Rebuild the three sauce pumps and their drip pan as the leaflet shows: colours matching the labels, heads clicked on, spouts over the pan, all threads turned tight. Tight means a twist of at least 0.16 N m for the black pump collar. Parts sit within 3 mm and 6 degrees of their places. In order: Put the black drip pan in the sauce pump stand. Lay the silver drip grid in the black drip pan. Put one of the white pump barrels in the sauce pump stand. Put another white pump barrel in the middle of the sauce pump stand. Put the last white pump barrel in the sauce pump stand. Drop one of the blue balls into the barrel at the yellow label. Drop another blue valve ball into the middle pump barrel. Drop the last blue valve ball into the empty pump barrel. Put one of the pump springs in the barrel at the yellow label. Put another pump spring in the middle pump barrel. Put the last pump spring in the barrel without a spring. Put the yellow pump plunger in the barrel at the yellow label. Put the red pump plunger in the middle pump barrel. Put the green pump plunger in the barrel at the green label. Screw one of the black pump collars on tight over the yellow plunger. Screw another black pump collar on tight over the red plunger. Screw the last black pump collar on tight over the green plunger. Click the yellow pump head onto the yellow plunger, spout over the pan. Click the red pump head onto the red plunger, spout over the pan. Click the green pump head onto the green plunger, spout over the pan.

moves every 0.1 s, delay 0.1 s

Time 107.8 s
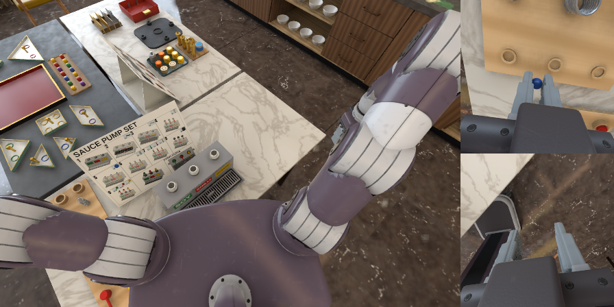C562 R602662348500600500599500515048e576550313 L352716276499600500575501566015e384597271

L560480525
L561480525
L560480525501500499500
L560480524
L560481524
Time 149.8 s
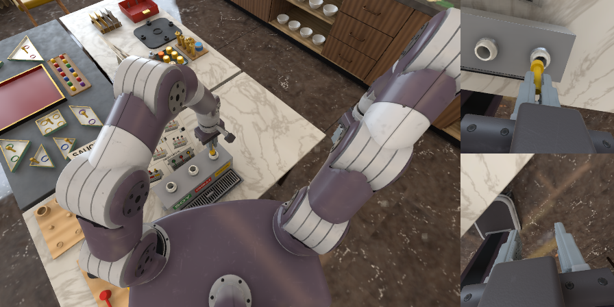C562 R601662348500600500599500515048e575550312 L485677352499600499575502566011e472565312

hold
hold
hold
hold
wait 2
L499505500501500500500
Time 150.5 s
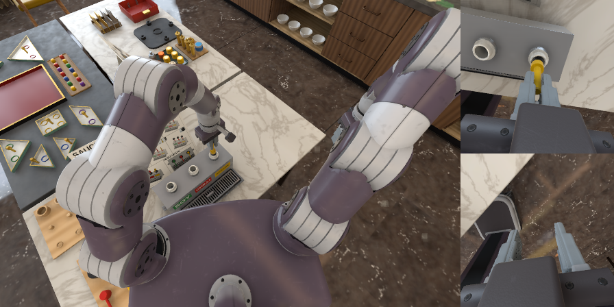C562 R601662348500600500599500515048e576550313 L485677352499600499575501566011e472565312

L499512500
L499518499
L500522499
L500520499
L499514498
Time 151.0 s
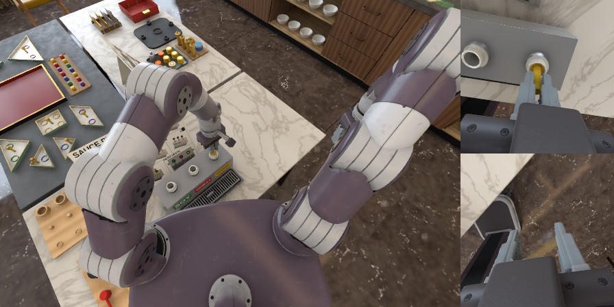C562 R601662348500600500599500515048e575550312 L486687352499600499575501566011e473572316

L499507499
hold
hold
hold
L499499500
hold
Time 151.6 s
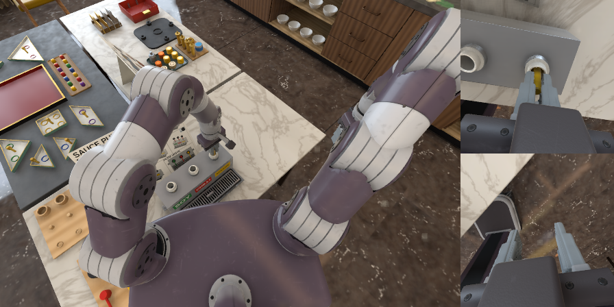C562 R601662348500600500599500515048e576550313 L486688353499600500575501566011e473573316

hold
hold
L499500498500500500519
hold
hold
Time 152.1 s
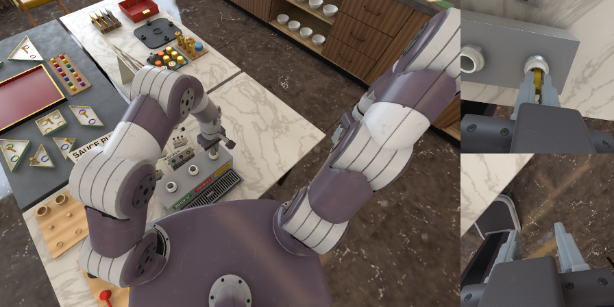C562 R601662348500600500599500515048e575550313 L486688353499600500575501566015e473573316

hold
L500498499
L499493499
L499487498
L497481497
L495477495
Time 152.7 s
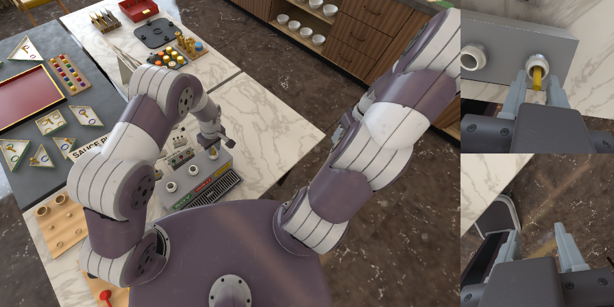C562 R601662348500600500599500515048e575550312 L485685352499600500575501566030e472569314

L488483490
L480493484
L472499478
L465502473
L458505468
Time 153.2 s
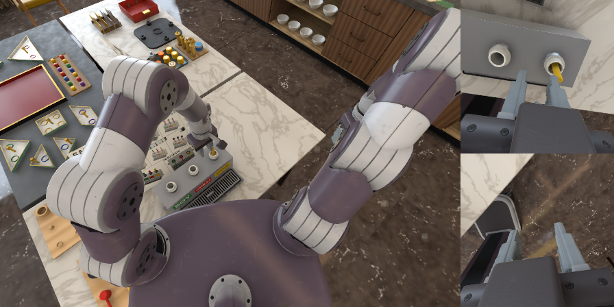C562 R601662348500600500599500515048e575550313 L477679346500600500575500566030e467563310

L452509464500500500500
L448511462
L447511462
L447512462
L448512461
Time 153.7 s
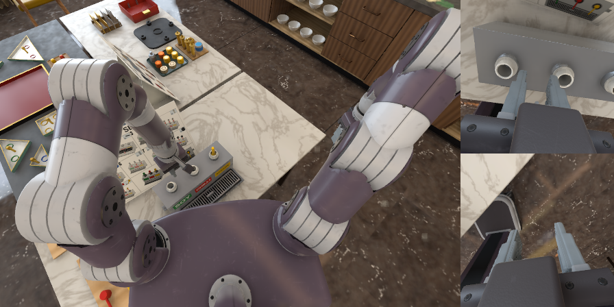C562 R602662348500600500599500515048e576550313 L448685325500600501575500566030e447561306

L449513461499500500500
L450514461
L450515462500500500500
L451516461
L452517460
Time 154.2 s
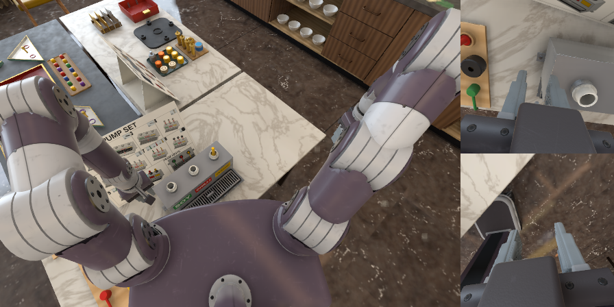C562 R602662348500600500599500515048e576550313 L421695302501600501575499566030e421569295

L453518459
L458517460
L463515463
L472510472
L482506482
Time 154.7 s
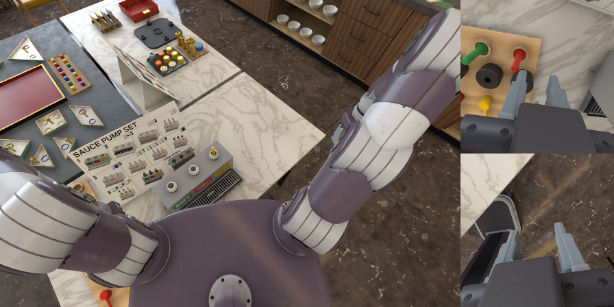C562 R602662348500600500599500515048e576550313 L399705281501600501575499566030e405578277

L490502492
L495500498
L498499499500500501500
hold
hold
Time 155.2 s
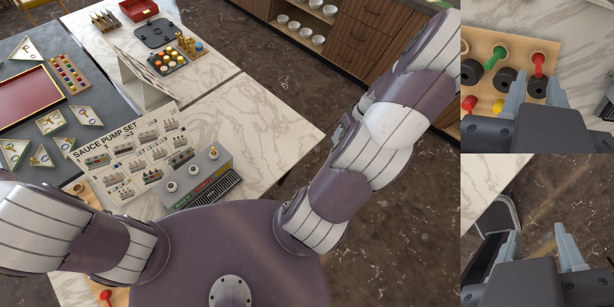C562 R602662348500600500599500515048e576550313 L396706278499600500575500566030e404579275

L500504500
L500509501
L500513501
L500517500
L501516499
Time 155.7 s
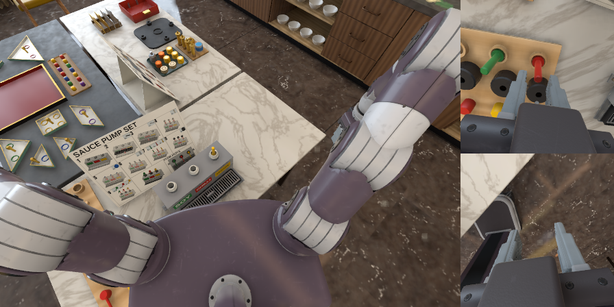C562 R602662348500600500599500515048e576550313 L395711278499600500575500566030e404586276

L500512499
L500506499
hold
hold
L500499500500500500478
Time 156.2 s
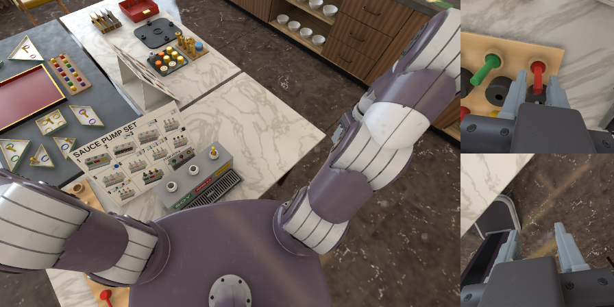C562 R602662348500600500599500515048e576550313 L396715278499600500575500566030e405589275

hold
L500500499
hold
L500497499
L500490499
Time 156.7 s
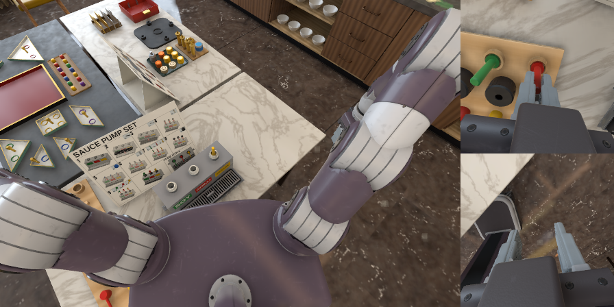C562 R602662348500600500599500515048e576550313 L396715278499600500575500566011e404588275

L501483501
L505478506
L512476513
L521474523
L530473531
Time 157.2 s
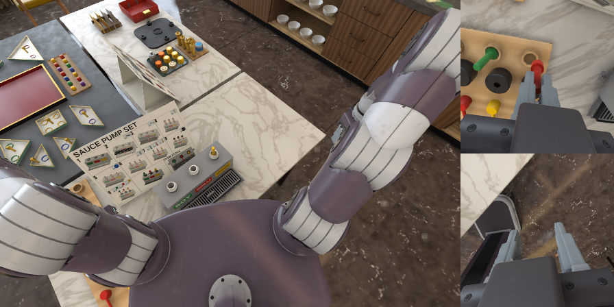C562 R602662348500600500599500515048e576550313 L401702285499600500575501566011e410576281

L537470536
L541468537
L543468535
L544469532
L543471529
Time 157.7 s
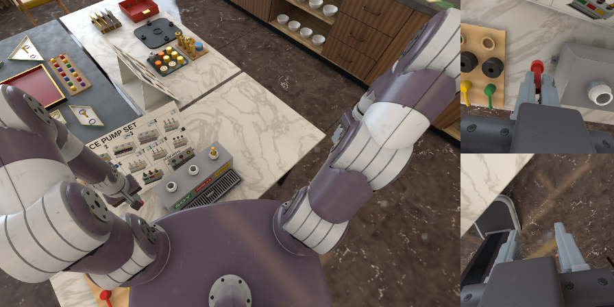C562 R602662348500600500599500515048e576550313 L423684306498600500575501566011e430558295

L542477526500501499500
L540489524
L542498524
L549502527
L552502531
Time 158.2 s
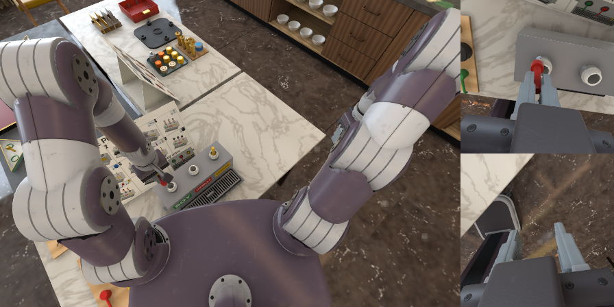C562 R602662348500600500599500515048e576550313 L447677322499600499576502565011e449552306

L549500532
L541499527
L527500518
L515500510
L506500504
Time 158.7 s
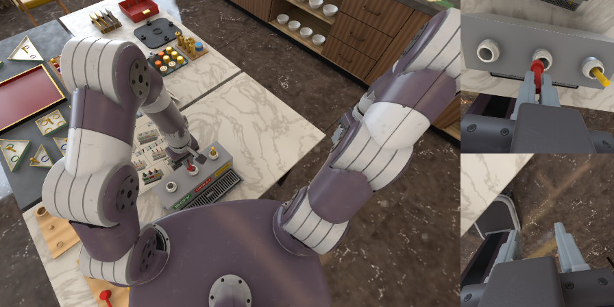C562 R601662348500600500599500515048e575550313 L465677334499600499576501565011e461555309

hold
hold
L500504499
L500510500
L500517500
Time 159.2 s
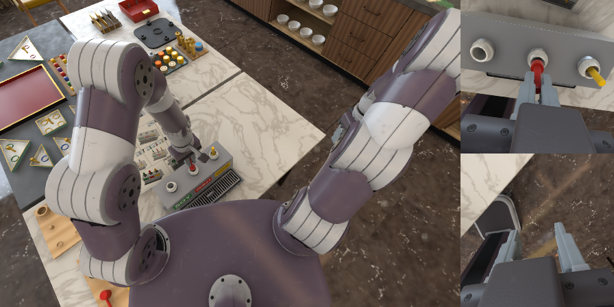C562 R602662348500600500599500515048e576550313 L466680335500600500576500565011e462557311

L500521499
L499519498
L499514498
L499507499
hold
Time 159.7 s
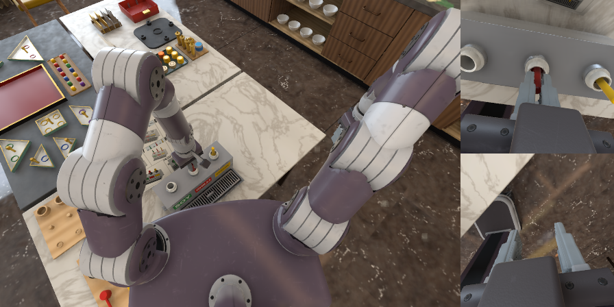C562 R602662348500600500599500515048e576550313 L466688335500600500576500565011e463564316

hold
hold
L499500499500500500519
hold
hold
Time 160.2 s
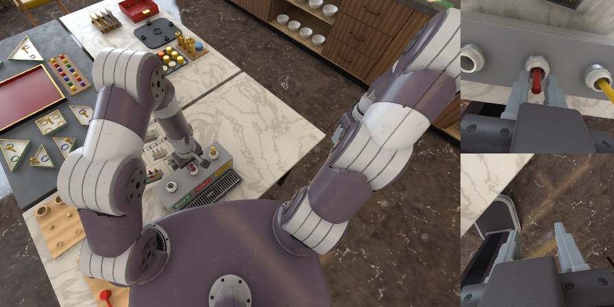C562 R602662348500600500599500515048e576550313 L466689335500600500576500565030e463564316

hold
L500498499
L500492499
L499485499
L497480497
L494478495
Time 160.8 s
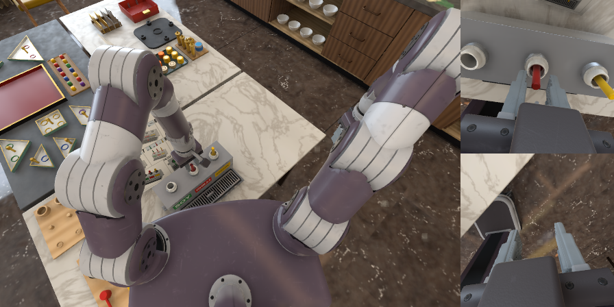C562 R602662348500600500599500515048e576550313 L466684335500600500576500565030e462560313

L488485490
L482494485
L475500481
L469503477
L463507473
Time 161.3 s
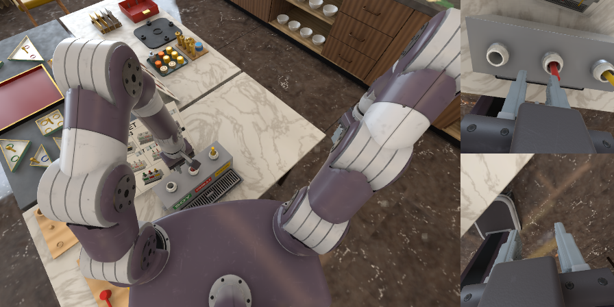C562 R602662348500600500599500515048e576550313 L456679328500600500576500565030e454555309

L457512469500499500500
L453514467
L451515465e451513494
L450514466
L450515466
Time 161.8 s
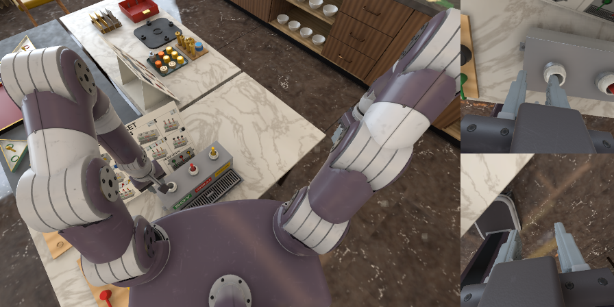C562 R602662348500600500599500515048e576550313 L432687310501600500575499566030e429561307

L451517464500500501500
L451517463
L452516462
L453516461
L455517459
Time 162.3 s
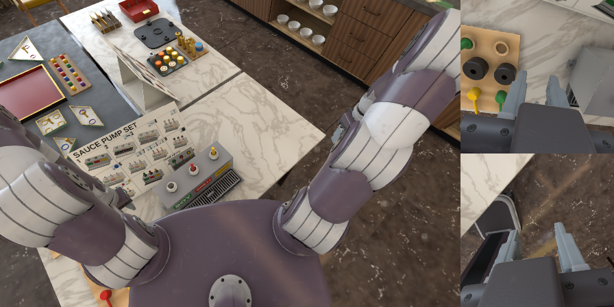C562 R602662348500600500599500515048e576550313 L405697289501600501575499566030e399571288

L457517459
L462515461
L467512466
L477509476
L487505485
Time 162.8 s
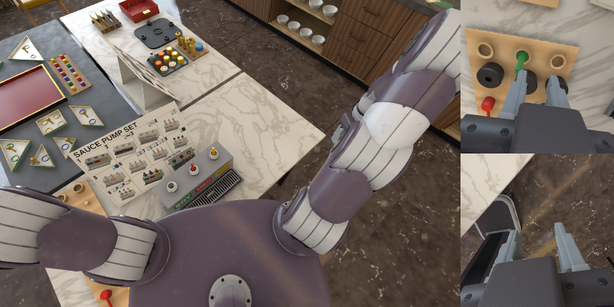C562 R602662348500600500599500515048e577550313 L385704270501600500575499566030e388578270

L494502493
hold
hold
hold
hold
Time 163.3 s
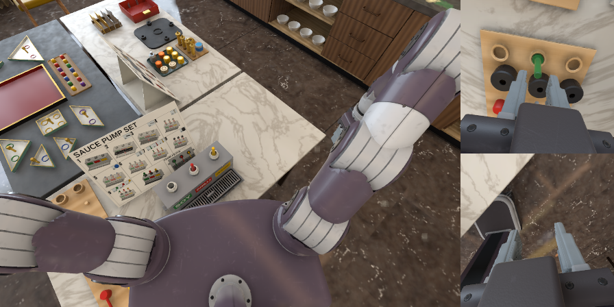C562 R602662348500600500599500515048e576550313 L382706266500600500575500566030e386579266

hold
L500504500
L500510500
L500515500
L501517499
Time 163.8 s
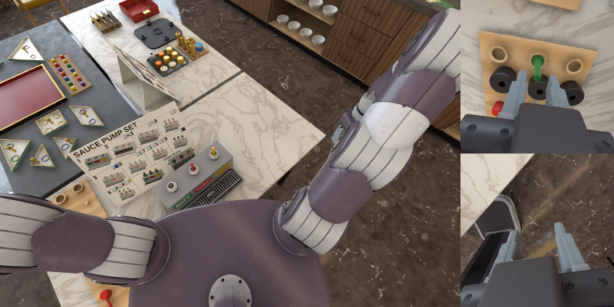C562 R602662348500600500599500515048e576550313 L382709266500600500575500566030e384583266

L501515499
L500511499
L500505500
L500501500
hold
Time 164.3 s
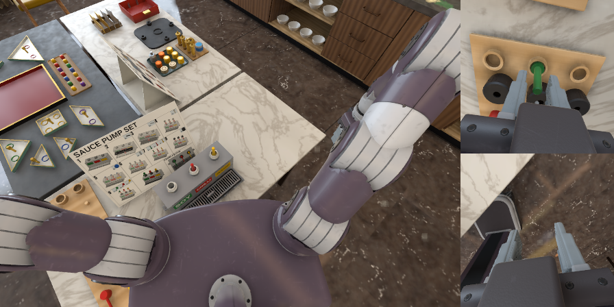C562 R602662348500600500599500515048e576550313 L382715266500600500575500566030e383589267

hold
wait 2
L501499499501500500479
hold
L500499499500500500500
L500500500
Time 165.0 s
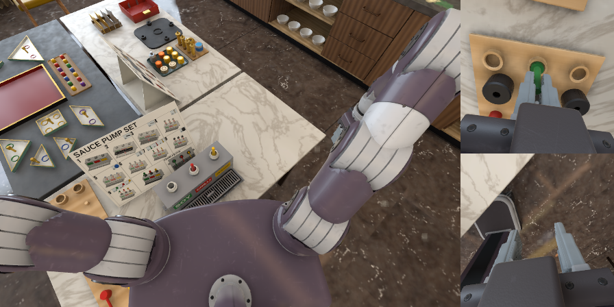C562 R602662348500600500599500515048e576550313 L382715266500600500575500566011e383589266

L500496500
L500489500500500500497
L502483501
L506479504
L513479510
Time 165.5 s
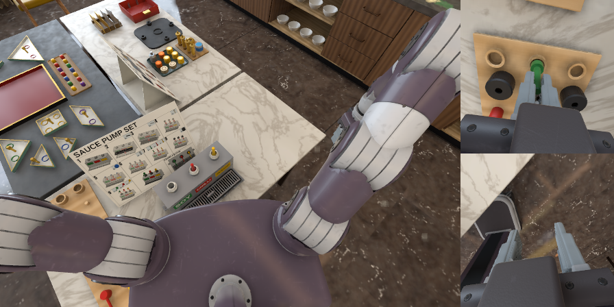C562 R602662348500600500599500515048e576550313 L383710267500600500575500566011e386582267

L522481518
L530481526
L538478533
L542475538
L544474539
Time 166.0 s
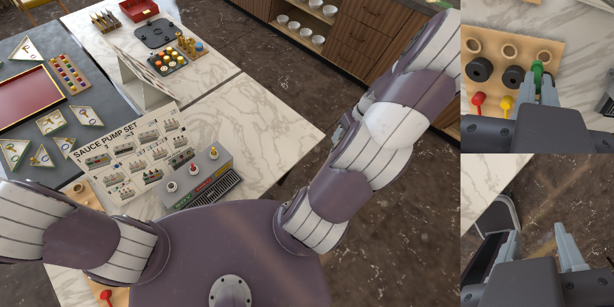C562 R602662348500600500599500515048e576550313 L398698281499600500575501566011e399570285

L544475538
L543475538
L543475537501500499500
L543475535
L538478529
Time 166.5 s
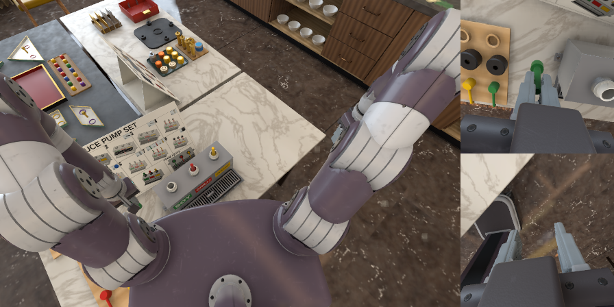C562 R602662348500600500599500515048e576550313 L422684303499600500575501566011e428556300

Re500501500 L531484521e531486508
Re500501500 L528490517e525491513
Re500501500 L530495517e527495515
L529497515
L522497512
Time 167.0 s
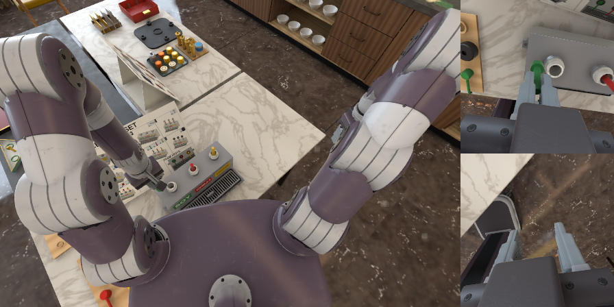C562 R602662348500600500599500515048e576550313 L441678315500600500575500566011e444551307

L514496507500500500500e513498496
Le507498495
L500498501
L499500500
hold
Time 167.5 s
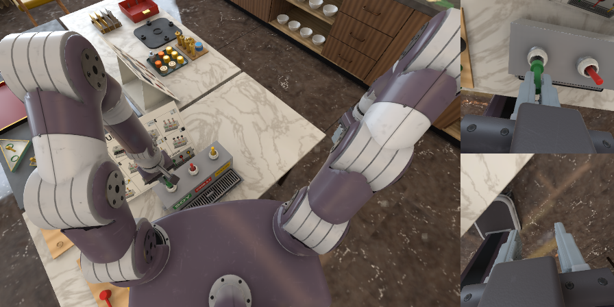C562 R602662348500600500599500515048e576550313 L446677317500600500575500566011e447551306

hold
L500505498
Re500499500 L500512498e500511507
L500518499e499517514
L499521499
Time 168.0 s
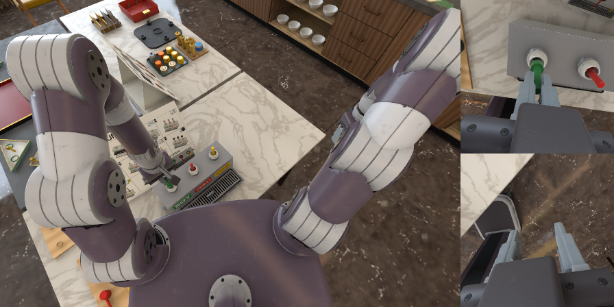C562 R602662348500600500599500515048e576550313 L446680317500600500575500566011e447553308

L499518499
L499514498
L500507498
hold
L499499499
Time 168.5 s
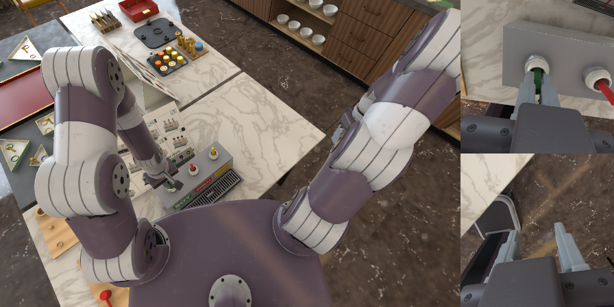C562 R602662348500600500599500515048e576550313 L446689317500600500575500566011e447562315

hold
L499499499500500500540
L499499499500500500540
L500500499500500500540
L500500499500500500513
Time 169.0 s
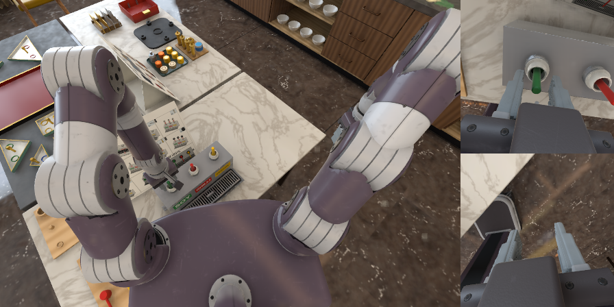C562 R602662348500600500599500515048e576550313 L446689317500600500575500566051e447562315

hold
L499499499
L499498499
L499492499
L499485498
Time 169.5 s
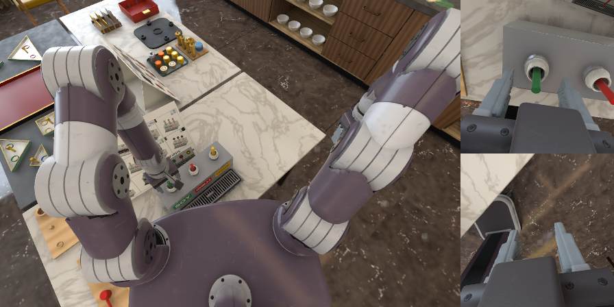C562 R602662348500600500599500515048e576550313 L446688317499600500575500566064e447562314

L497481496500498500500
L494480494500496500500
L490486489500492500500
L485494482500487500500
Re500500500 L480498477500482500500e483498484
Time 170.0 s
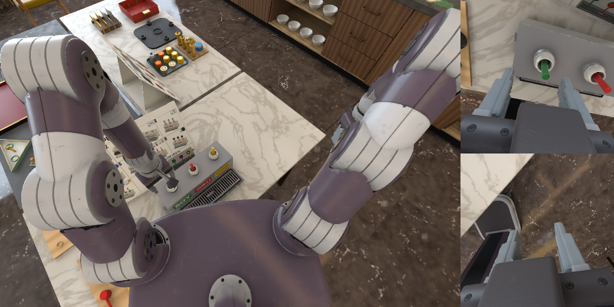C562 R602662348500600500599500515048e576550313 L442679313500600500566500575064e443553306

L477500475500479500500e479501484
Re499500499 L480504478500482500500e480504490
L484510482500485500500
L481520480499482500500
L476529475499477500500
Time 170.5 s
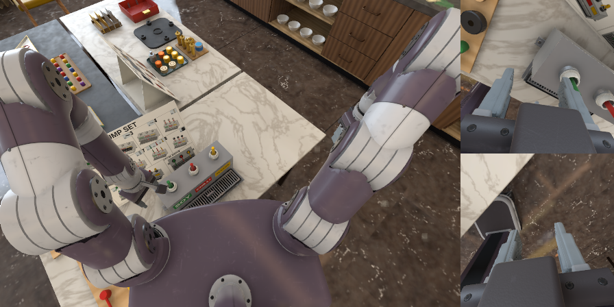C562 R602662348500600500599500515048e576550313 L432682303500600500540500592064e434554301

L471536469500473500500
L468540464500471501500
L469542460500472501500
L473541459500474501500
L478536461500477502500
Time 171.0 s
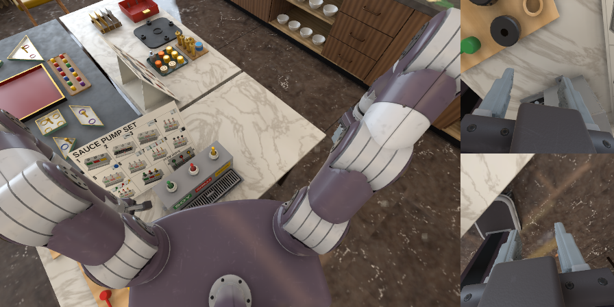C562 R602662348500600500599500515048e576550313 L415705282501600500485500599064e399581291

L482531466499481502500
L488522476499487501500
L494513485499493501500
L497506492499497501500
hold
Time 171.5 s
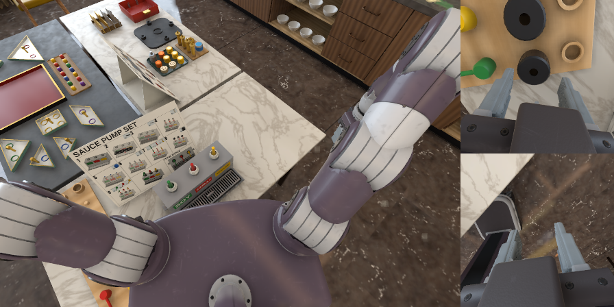C562 R602662348500600500599500515048e576550313 L409716270500600500464500593064e389592277

hold
hold
L500504498
L500509497
L500514497
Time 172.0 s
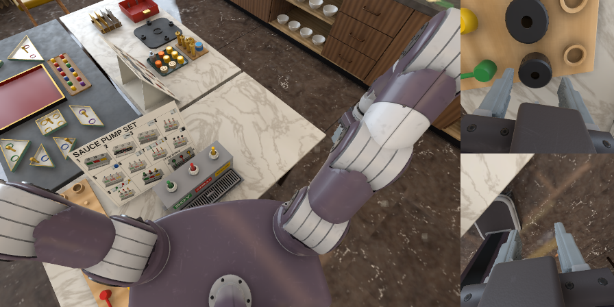C562 R602662348500600500599500515048e576550313 L409718269500600499464501593064e388595276

L500518498
L501516499
L501511499
L501505499
hold
